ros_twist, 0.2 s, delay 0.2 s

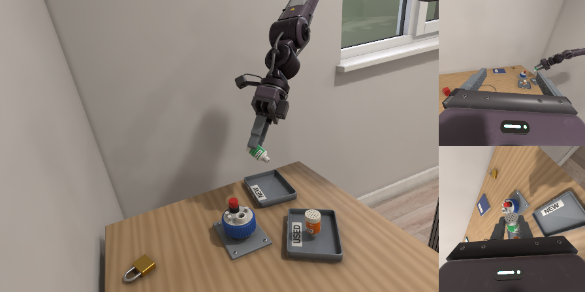R 315 -562 162, 64 -19 -74, -76 -11 -64, 29. L 482 58 392, 22 -97 -7, -97 -23 8, 110. Camera 859 -361 437, -80 -43 -42, -41 90 -15

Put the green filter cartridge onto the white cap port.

right_twist: {linear: {x: 0.085, y: 0.000, z: 0.003}, angular: {x: -0.73, y: -0.18, z: 0.68}}
right_gripper: {position: 0.000}
left_twist: {linear: {x: 0.000, y: 0.003, z: 0.000}, angular: {x: 0.00, y: 0.00, z: 0.00}}
left_gripper: {position: 0.110}
